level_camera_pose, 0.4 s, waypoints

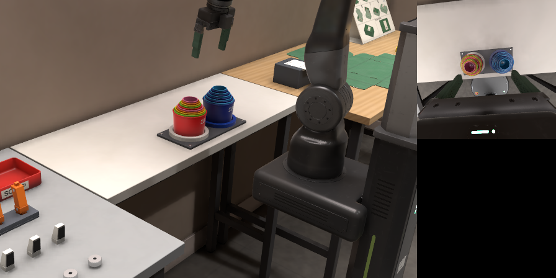R 29 431 1512, -13 99 10, 62 0 78, 110. Base. Camera 1478, 3 42 91, 100 -6 0
R507608628487599510562500578110 B500500500

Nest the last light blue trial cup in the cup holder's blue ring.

done
